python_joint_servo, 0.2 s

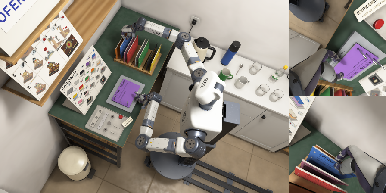R joints 65 69 -59 63 76 -55 4, 620 -613 196, 1 0 -100, 98 -22 1, 0, tips 15 41 123, 23 54 125, 6 54 125, -10 42 56, -22 41 51. L joints 50 -2 -89 95 20 -77 -114, 446 -205 67, 79 -52 -32, 30 -11 95, 43, tips 15 -20 124, 24 -73 126, 7 -84 126, -10 -40 66, -21 -39 60. Torso joints 777. Camera 398 645 1703, -1 -46 -89, -98 -17 10
right.servo_j([1.143, 1.201, -1.037, 1.093, 1.326, -0.966, 0.078])
right.gripper.move(0.000)
right.move_thumb(0.015, 0.041, 0.123)
right.move_index(0.023, 0.054, 0.125)
right.move_middle(0.006, 0.054, 0.125)
right.move_ring(-0.010, 0.042, 0.056)
right.move_little(-0.022, 0.041, 0.051)
left.servo_j([0.865, -0.040, -1.552, 1.667, 0.352, -1.352, -1.984])
left.gripper.move(0.043)
left.move_thumb(0.015, -0.020, 0.124)
left.move_index(0.024, -0.073, 0.126)
left.move_middle(0.007, -0.084, 0.126)
left.move_ring(-0.010, -0.040, 0.066)
left.move_little(-0.021, -0.039, 0.060)
torso.move(0.777)

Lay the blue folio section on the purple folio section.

right.servo_j([1.257, 1.200, -0.996, 1.103, 1.294, -1.119, 0.071])
right.move_thumb(0.022, 0.080, 0.099)
right.move_index(0.019, 0.032, 0.114)
right.move_middle(0.004, 0.034, 0.113)
right.move_ring(-0.011, 0.044, 0.055)
right.move_little(-0.022, 0.042, 0.051)
left.servo_j([0.872, -0.032, -1.552, 1.745, 0.346, -1.415, -1.959])
left.gripper.move(0.044)
left.move_middle(0.007, -0.083, 0.127)
left.move_ring(-0.010, -0.041, 0.065)
